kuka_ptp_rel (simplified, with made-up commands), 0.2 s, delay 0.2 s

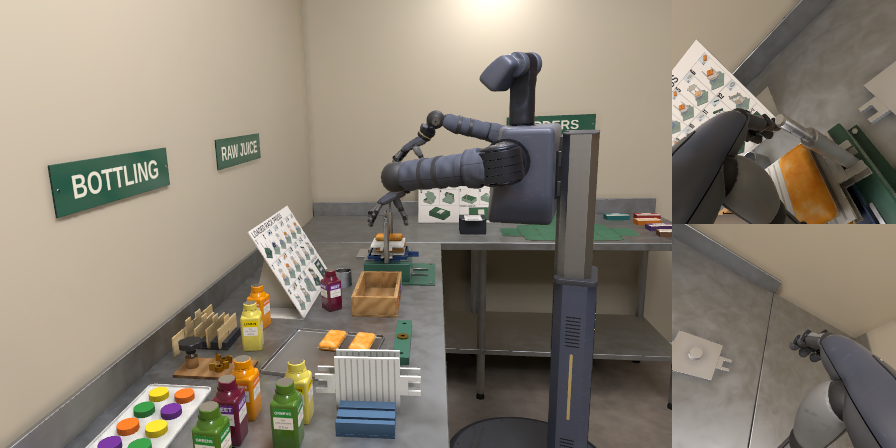R joints 106 79 -90 98 83 -70 20, 540 -450 1167, 0 0 -100, 100 0 0, 96, tips 15 -24 116, 21 118 117, 4 118 118, -13 119 114, -27 114 95. L joints 82 -11 -92 75 47 -99 99, 523 -141 1002, -2 7 -100, -96 -27 0, 96, tips 15 16 121, 21 -111 122, 4 -110 124, -12 -111 120, -28 -108 100. Torso joints 758. Base. Camera -156 1631 1414, 44 -87 -21, -90 -44 -5

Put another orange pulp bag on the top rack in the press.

R: PTP_REL {A1 1.63, A2 -0.01, A3 -2.03, A4 0.02, A5 0.21, A6 0.45, A7 0.07}
L: PTP_REL {A1 0.06, A2 -0.06, A3 0.06, A4 -0.08, A5 0.04, A6 -0.03, A7 -0.06}
